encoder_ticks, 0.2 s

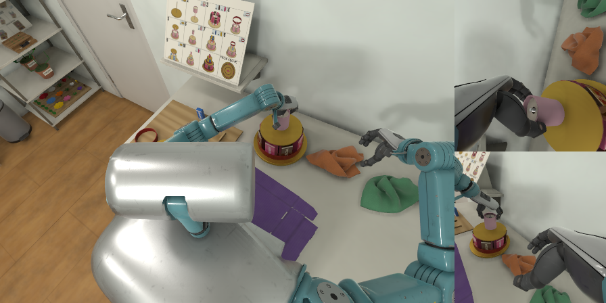R joints 55 43 -28 98 73 -79 24, 540 -205 293, -13 41 -90, 95 31 0, 63, tips 15 8 124, 21 85 125, 4 86 125. L joints 63 14 -48 78 25 -77 7, 639 111 202, 17 29 -94, -87 50 0, 54, tips 15 -11 124, 21 -80 125, 4 -79 125. Torso joints 339. Base. Camera -5 -166 990, 41 39 -83, 55 -83 -12
2679,2533,1726,3166,2876,1146,2324,63,15,8,124,21,85,125,4,86,125,2765,2208,1496,2937,2329,1175,2124,54,15,-11,124,21,-80,125,4,-79,125,339,0,0,2048

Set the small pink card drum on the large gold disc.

2679,2533,1726,3166,2876,1146,2324,63,15,8,124,21,85,125,4,85,125,2763,2208,1496,2936,2327,1178,2124,39,14,-25,123,21,-70,124,4,-74,124,339,0,0,2048
